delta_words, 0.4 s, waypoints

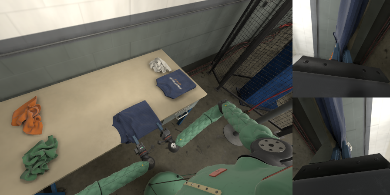R 186 1020 440, -53 5 84, -2 -100 4, 7. L -1 1019 324, -53 4 85, 3 100 -4, 10. Base. Camera 1828, 7 82 57, 100 -9 0

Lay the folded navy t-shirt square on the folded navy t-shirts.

R left 15 up 94 away 22 tipnear 22 tipright 14 close 3 L left 13 up 94 away 20 tipnear 22 tipright 14 close 5 B500500500
